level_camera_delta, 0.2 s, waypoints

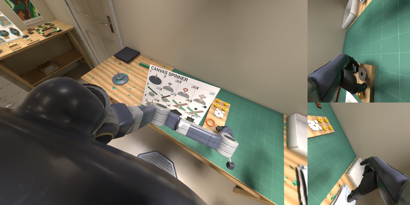R 613 404 57, 38 91 -17, 41 0 91, 72, tips 15 -12 123, 15 105 124, 6 44 75, -10 40 66, -21 39 60. L 384 636 172, -9 91 42, -98 0 -19, 37, tips 15 -11 124, 15 -82 125, 6 -44 74, -10 -40 66, -21 -39 60. Base. Head 34 57. Camera 677, 0 84 54, 100 0 0

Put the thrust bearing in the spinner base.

R499501501500500500501t500500500i500500500m500500500r500499500l500500500 L500510500500500500501t500500500i500500500m500500500r500500500l499500500 B500499500
